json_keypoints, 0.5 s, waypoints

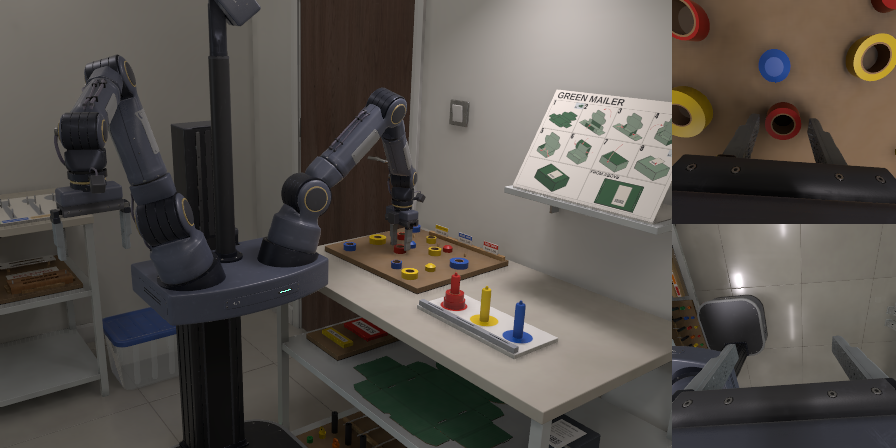R 281 -428 327, 0 0 -100, 0 -100 0, 110. L -20 624 46, 0 -1 -100, 100 0 0, 56. Base. Camera 1526 -768 754, -77 56 -30, 59 81 1
{"right": {"points": [280.9, -428.5, 446.7, 280.7, -363.4, 326.7, 280.7, -493.4, 326.6]}, "left": {"points": [-20.5, 624.8, 166.4, 17.9, 624.0, 46.6, -58.1, 623.8, 46.3]}, "base": [0.0, 0.0, 0.000]}

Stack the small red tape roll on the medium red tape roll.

{"right": {"points": [280.9, -428.3, 446.8, 280.8, -363.2, 326.9, 280.8, -493.2, 326.7]}, "left": {"points": [-20.5, 623.8, 153.7, 6.1, 623.9, 33.7, -46.9, 623.7, 33.7]}, "base": [-0.1, 0.0, 0.000]}
